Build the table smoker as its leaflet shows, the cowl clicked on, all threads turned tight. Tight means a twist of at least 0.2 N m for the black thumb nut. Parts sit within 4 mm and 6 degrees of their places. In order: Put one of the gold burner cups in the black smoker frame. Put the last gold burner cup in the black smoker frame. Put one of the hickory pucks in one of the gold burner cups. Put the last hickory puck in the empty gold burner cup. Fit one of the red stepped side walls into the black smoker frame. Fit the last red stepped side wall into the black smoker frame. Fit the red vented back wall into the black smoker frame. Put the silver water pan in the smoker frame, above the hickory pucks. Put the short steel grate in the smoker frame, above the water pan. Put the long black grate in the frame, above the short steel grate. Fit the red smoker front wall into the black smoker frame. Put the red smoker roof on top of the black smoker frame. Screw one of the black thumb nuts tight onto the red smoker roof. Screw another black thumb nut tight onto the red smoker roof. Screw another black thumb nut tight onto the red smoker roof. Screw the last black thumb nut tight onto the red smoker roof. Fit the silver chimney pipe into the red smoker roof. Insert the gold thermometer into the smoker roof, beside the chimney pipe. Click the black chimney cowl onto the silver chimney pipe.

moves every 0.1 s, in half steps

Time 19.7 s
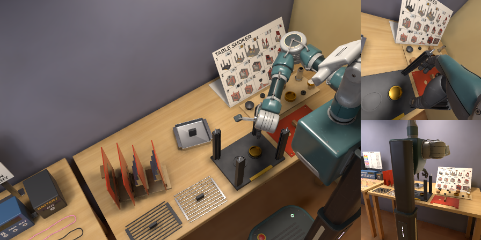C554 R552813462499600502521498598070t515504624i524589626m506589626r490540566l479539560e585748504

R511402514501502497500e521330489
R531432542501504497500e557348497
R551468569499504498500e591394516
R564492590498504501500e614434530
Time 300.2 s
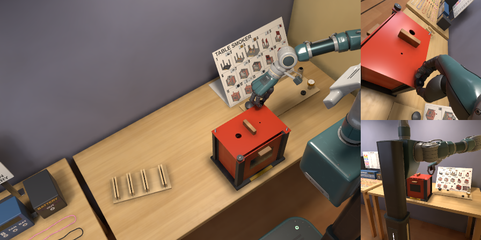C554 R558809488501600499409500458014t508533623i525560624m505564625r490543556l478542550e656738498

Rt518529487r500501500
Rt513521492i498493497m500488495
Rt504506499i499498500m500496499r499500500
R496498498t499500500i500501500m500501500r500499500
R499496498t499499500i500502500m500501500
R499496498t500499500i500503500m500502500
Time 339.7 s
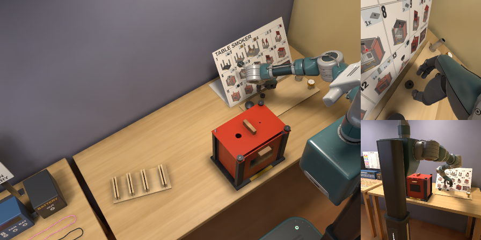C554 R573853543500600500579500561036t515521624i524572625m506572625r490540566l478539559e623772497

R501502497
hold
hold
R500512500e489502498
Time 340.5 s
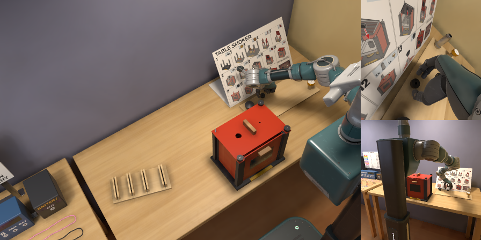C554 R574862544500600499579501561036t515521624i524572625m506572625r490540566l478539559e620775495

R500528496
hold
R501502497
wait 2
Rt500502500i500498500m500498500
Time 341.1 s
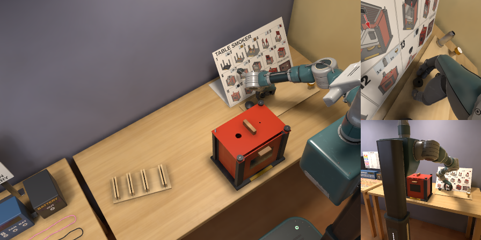C554 R573864544500600499579500561036t515521624i524572625m506572625r490540566l478539559e619777494

Rt500508500i500493500m500492500
Rt500511500i500489500m500489500
Rt500511500i500489500m500490500
Rt501509498i499496499m500496499r500500499l500500499
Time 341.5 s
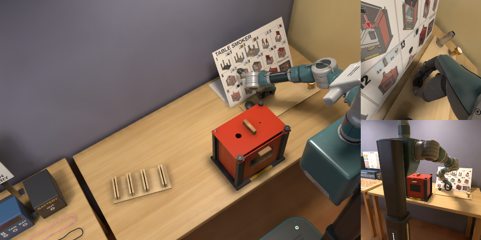C554 R573864544500600500579500561019t515529625i525563626m506563626r490540566l478539559e619777494

Rt502523491i498491496m499491495r500500498l500500498
R501496497t505536482i497484493m499485491r500500497l501500497
R501478497t504536483i497481493m499484492r500500497
R499456498t504535483i496478492m500482492r500500497l501501497
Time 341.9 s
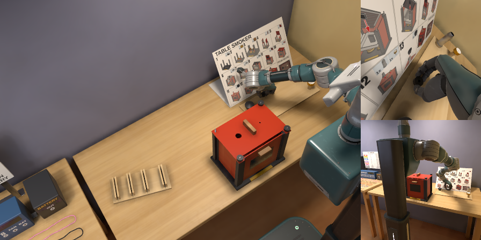C554 R573862544500600500579500561015t516533623i524565625m506562624r490540562l479539556e620777495

R498428497502492499500r500500497e523458518
R497408492500484500500r500500497l500500498e536444522
R495394489500478500500i498479492m498483492r500500497l500500498e540438522
R490388485500476500500t503534484i498481493m497484493l500500498e535440518
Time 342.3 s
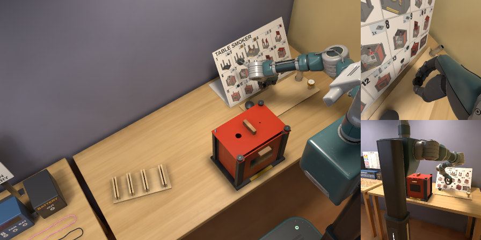C554 R572843542500600500571500570015t516532624i525564625m507562624r490540559l479540554e627766499

R484388475500476500500t503532485i497482493m498485493r500501498l500501498e532444513
R477390467499476498500t503530487i496483494m499486494l500501498e524446508
R469396455499476498500t504529487m500487494r500501499e513448506
R461402446500476500500t504528488i498483494r499501499l500501499e500452504
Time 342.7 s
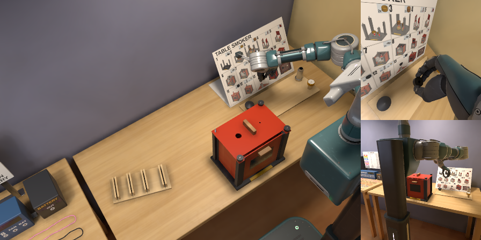C554 R567820535500600500558500582016t515532624i523564625m506562625r490541557l478541551e632754501

R453416433500476500500e487462501
R446428426499476498500t503528488i498484494r499501499e474466500
R439442415499474498500r500501499
R436456410500474500500t503527488m500488494r500502499
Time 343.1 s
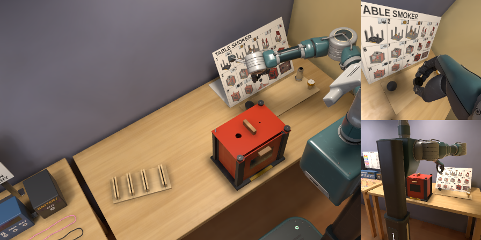C554 R555806520500600500542500591016t515532624i524564625m506562625r490542556l478542551e627747501

R432466408500476500500e445484492
R431478406500476500500e435464487
R430486405500476500500t503529488i497483494m499487494e430468483
R432492404499476498500t503530487e429470478
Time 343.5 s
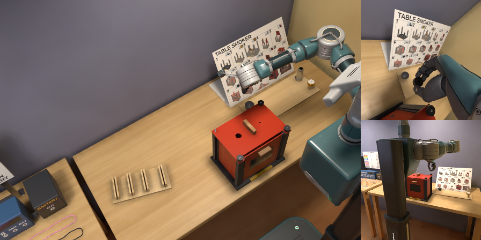C554 R541802501500600500526500597016t515532624i524564625m506562625r490543556l478542551e614741499

R432496404497476499500e426472473
R432500404498476501500e423480468
R432500404500476500500
R430500405500476500500
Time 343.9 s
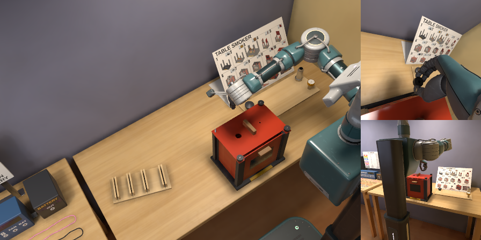C554 R526802481500600500508500600016t515532624i524564625m505562625r490543556l478542551e598737492

R430500405500476500500
R434500407500476500500
R440498417500478500500e442520461
R451498430499482503500e454538468
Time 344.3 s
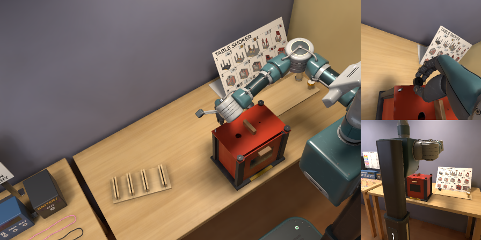C554 R513802463501600500492500600015t515532624i524564625m505562625r490543556l478542551e584740484

R465500449498486501500e469530477
R477500467e480516484
R490498485501496502500
hold
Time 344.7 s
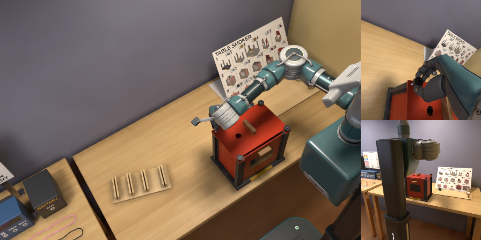C554 R508802458500600500487500599015t515532624i524564625m505562625r490543556l478542551e578744480

R502500499
R502500499
hold
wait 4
R502500499t503530487i497482493l502497503
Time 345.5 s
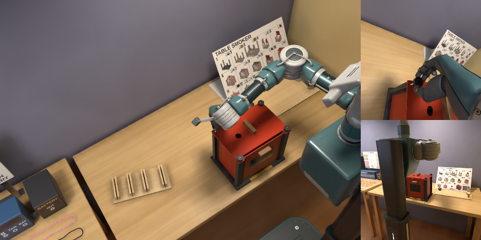C554 R508802458500600500487500599015t515532624i524564625m505562625r490543556l478542551e579744480

hold
hold
Rl501499501
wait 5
R502500499
R502506499
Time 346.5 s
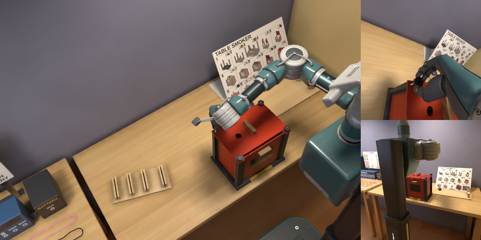C554 R508802458500600500487500599016t515532624i523564625m505562625r490543556l479538554e579744480

R502510499
R501510497
R499510498
R501510497
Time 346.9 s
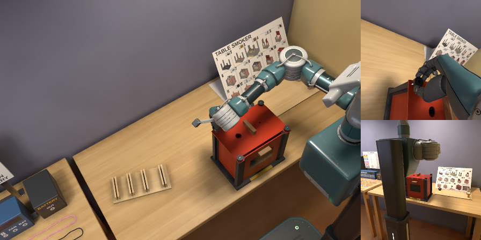C554 R508804458500600500487500599016t515532624i523564625m505562625r490543556l479538554e579745480

R502510499
R502510499
R501512497
R501510497
